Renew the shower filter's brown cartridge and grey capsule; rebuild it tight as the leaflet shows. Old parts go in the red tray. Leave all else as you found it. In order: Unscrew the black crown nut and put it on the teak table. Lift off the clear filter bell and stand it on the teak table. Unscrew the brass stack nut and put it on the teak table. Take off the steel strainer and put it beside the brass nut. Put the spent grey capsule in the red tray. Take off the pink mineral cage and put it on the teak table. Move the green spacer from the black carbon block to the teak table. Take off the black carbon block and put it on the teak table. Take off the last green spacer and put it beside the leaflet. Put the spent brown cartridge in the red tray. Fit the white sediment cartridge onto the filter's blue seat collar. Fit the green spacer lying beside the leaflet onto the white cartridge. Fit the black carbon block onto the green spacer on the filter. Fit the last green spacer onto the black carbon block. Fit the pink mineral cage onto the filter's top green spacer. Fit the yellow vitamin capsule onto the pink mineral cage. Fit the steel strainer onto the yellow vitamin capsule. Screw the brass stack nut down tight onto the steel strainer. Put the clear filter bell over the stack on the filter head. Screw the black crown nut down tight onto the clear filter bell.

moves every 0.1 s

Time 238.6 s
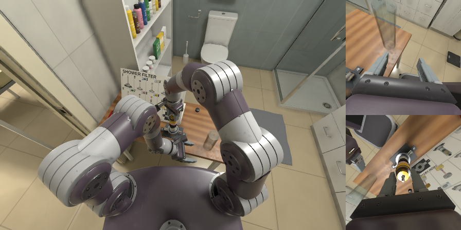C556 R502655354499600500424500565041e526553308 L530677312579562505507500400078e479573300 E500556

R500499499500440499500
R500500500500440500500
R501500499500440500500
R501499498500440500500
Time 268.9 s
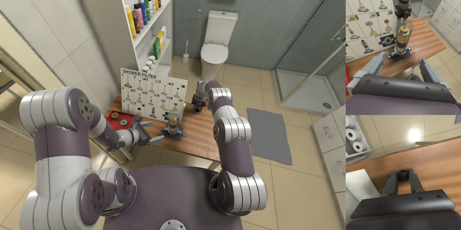C556 R545699398500600500595500469029e547604341 L482656333561561551564500423094e450552288 E500556

R500499499500500500468
hold
R500498499
R500492499
R500484499
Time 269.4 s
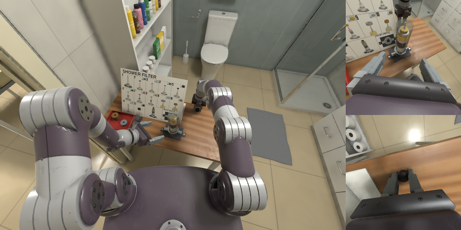C556 R545697398500600500595500469029e547603341 L482656333561561551564500423094e449552288 E500556

R499470496
R497458493500499500500e499482497 Le497497517
R493451486500498500500
R490450480500496500500
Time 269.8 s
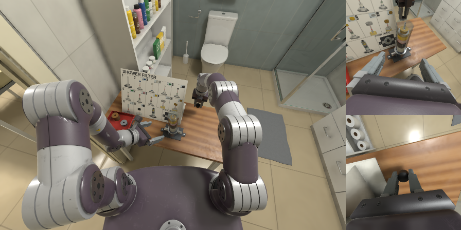C556 R544683396500600501596500471029e546591335 L482656333561561551564500423094e448552292 E500556

R489450475499495500500
R488450473498495500500
R484453472498495500500
R480456471498495500500
